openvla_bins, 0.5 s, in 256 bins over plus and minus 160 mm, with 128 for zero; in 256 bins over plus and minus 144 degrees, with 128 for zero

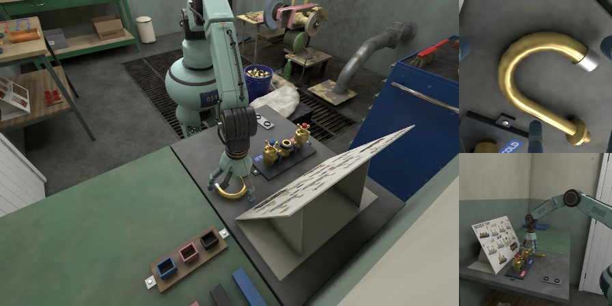R 16 99 699, -2 67 74, -63 -58 51, 137, tips 0 -77 147, 66 38 147, -66 38 147. Base. Camera 600, 0 -69 -72

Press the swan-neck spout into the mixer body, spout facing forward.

128 132 133 128 128 128 217 128 133 128 122 125 128 133 125 128 128 128 128
